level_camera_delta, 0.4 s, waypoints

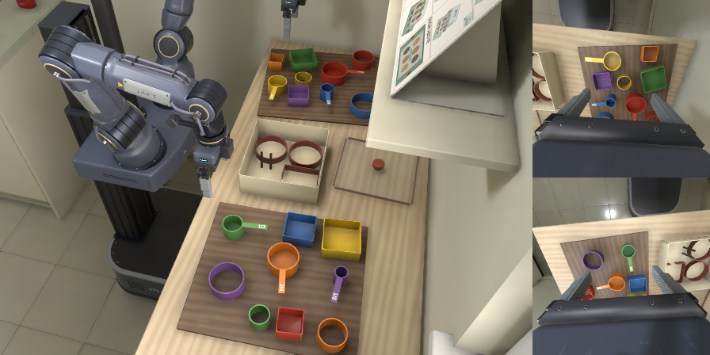R -118 857 745, 0 100 0, 25 0 97, 110. L 83 877 1420, 0 100 0, 25 0 97, 110. Base. Camera 1143, 0 76 65, 100 0 0

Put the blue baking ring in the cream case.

R564524496498497496460 L557526471498498495453 B500500500
